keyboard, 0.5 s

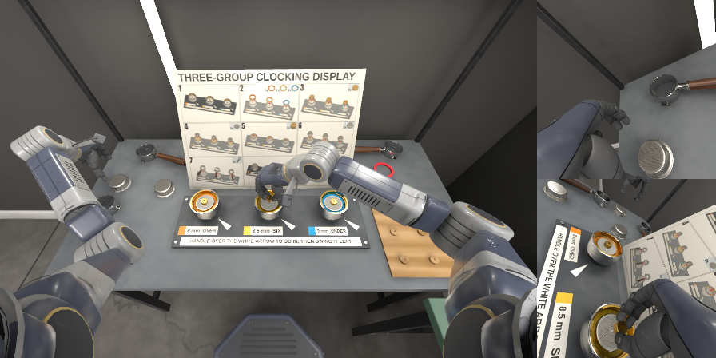R 2 571 364, 0 100 1, -87 -1 50, 10, tips 14 32 124, 24 58 125, 6 57 125, -10 43 56, -22 42 51. L -533 568 475, 0 100 0, 34 0 -94, 75, tips 15 -2 124, 24 -92 125, 6 -92 125, -10 -40 66, -21 -40 59. Base. Head 0 53. Camera 659, 0 80 60, 100 0 0

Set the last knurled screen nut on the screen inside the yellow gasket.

R> f8 k1 l1 x10 L> x1
